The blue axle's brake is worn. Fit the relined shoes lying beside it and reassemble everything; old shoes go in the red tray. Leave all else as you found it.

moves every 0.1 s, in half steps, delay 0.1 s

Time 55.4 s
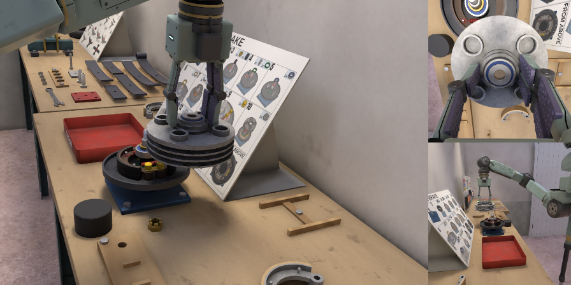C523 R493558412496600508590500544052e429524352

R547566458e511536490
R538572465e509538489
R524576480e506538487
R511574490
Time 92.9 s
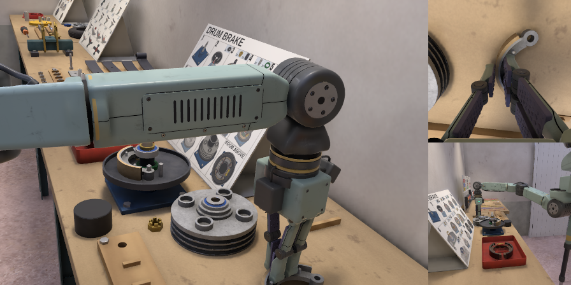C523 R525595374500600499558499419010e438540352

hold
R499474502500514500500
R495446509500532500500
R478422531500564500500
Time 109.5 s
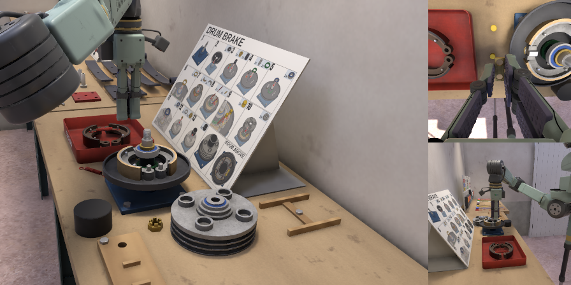C523 R459569450503600496544496410013e446531368

R555464407502500501500e450490441
R555472407503498502500e450492448
R554490409503498502500e451494451
R550508416502498501500e461506457
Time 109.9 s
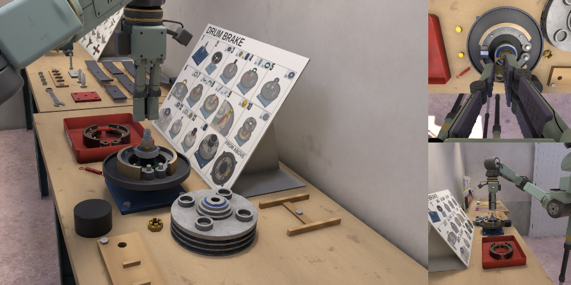C523 R471562431501600499545499411013e435529355

R531538446502500501500
R513562480
R503568499e494516487
R499562502e488494493
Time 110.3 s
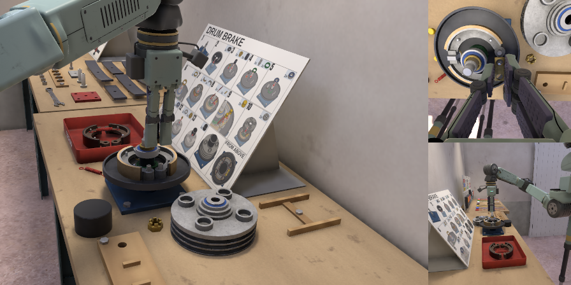C523 R476571422500600500545501411013e430534348

R498542499e489490495
R500520500
R500508500
hold
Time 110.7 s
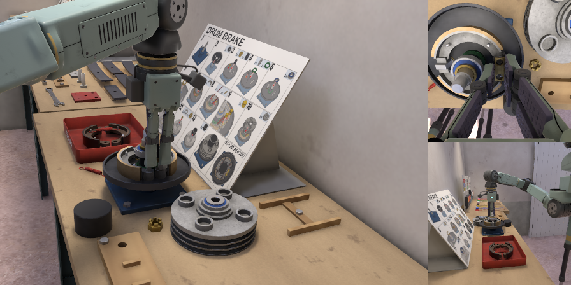C523 R476579422500600500545500411013e428533346

R500500500
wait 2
R500504500
R498508499500502500500
R498510499
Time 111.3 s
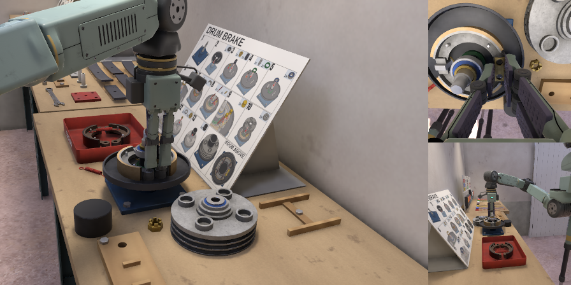C523 R476579422500600500545500411013e428533346

R498510499
R500510500
R500510500
R500506500
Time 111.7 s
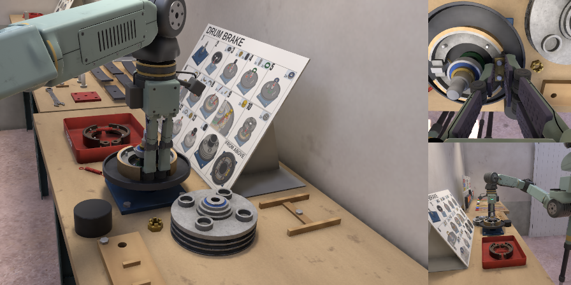C523 R476581422500600500544500410013e428534346

hold
hold
R500500500500500500504
hold
hold
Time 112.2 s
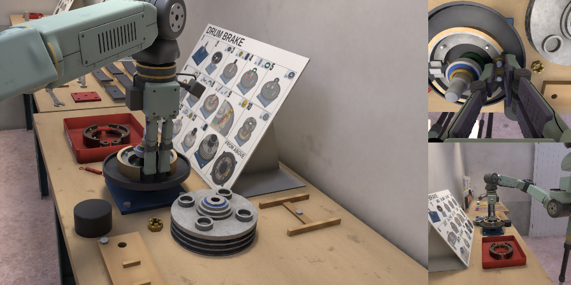C523 R476582421500600500544500410013e428535346

hold
hold
hold
R499478502
R499454502
